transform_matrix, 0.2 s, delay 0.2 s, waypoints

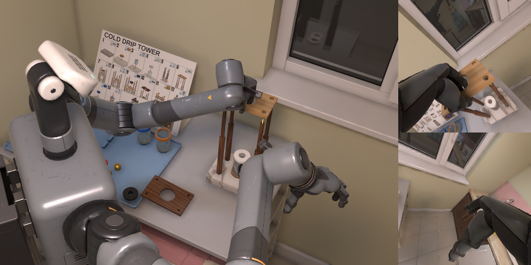R 542 -224 1338, 0 0 -100, 100 0 0, 96, tips 17 -13 122, 29 106 123, 6 107 125, -18 107 121. L 634 254 1181, 0 -1 -100, -77 -64 0, 19, tips 17 -28 123, 25 -64 125, 6 -65 125, -14 -42 56. Base. Camera -14 -780 2315, 30 62 -72, 91 -40 3
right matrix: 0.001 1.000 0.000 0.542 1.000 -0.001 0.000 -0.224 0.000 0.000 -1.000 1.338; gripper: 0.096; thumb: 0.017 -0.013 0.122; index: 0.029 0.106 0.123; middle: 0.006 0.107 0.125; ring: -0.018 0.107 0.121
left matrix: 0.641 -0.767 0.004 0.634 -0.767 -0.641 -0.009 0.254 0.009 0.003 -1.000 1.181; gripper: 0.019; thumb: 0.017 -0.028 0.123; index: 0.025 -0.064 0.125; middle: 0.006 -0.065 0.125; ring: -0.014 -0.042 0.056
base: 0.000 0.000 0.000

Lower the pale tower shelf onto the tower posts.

right matrix: 0.001 1.000 0.000 0.542 1.000 -0.001 0.000 -0.224 0.000 0.000 -1.000 1.337
left matrix: 0.641 -0.768 0.005 0.637 -0.767 -0.641 -0.008 0.257 0.010 0.001 -1.000 1.167; gripper: 0.005; thumb: 0.020 -0.054 0.114; index: 0.024 -0.050 0.121; middle: 0.006 -0.051 0.119; ring: -0.013 -0.042 0.056
